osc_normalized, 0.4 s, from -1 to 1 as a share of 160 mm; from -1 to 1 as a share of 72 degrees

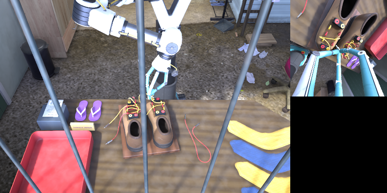R 453 -179 966, 12 -34 -93, 1 -94 34, 1, tips 0 -5 199, 9 5 199, -5 3 199. Base. Camera 1298 -304 1835, -69 8 -72, 14 99 -2

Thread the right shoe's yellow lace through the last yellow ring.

[0.189, 0.123, -0.097, -0.092, -0.023, 0.152, 1.00, 0.000, 0.000, 0.000, 0.000, 0.000, 0.000, 0.000, 0.000, 0.000, 0.000, 0.000, 0.000]
